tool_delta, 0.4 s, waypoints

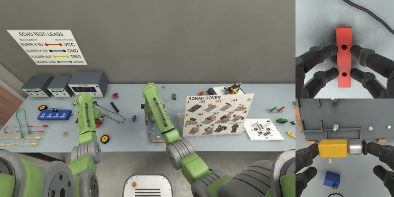R 12 689 387, -1 100 -1, 1 -1 -100, 59, tips 18 -39 146, 18 36 147, -18 50 147, -18 -50 147. L -365 779 401, 0 100 0, 100 0 2, 15, tips 18 14 146, 18 -17 146, -18 -16 146, -18 16 146. Base. Head 0 52. Camera 1602, 0 79 62, 100 0 0

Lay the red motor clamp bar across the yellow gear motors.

R500502531499497500485t500510499i500488498m500500499r500500499 L501537460500500542486t500494498i500510497m500509497r500492497 B500500500
